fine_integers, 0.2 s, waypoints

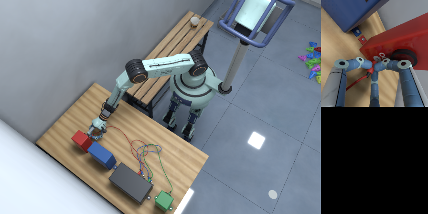R 641 -339 47, 83 -11 -55, 19 -87 45, 8, tips 0 -15 133, 7 4 128, -12 7 132. Base. Camera 861 333 1551, -39 -25 -89, -57 82 2
64101,-33898,4706,24505,5534,12634,829,0,-1456,13253,666,354,12837,-1227,740,13231,0,0,0

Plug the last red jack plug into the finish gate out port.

61726,-33902,4482,23079,5814,15355,1588,0,-1762,13252,1156,655,12991,-1473,847,13234,4,-19,3
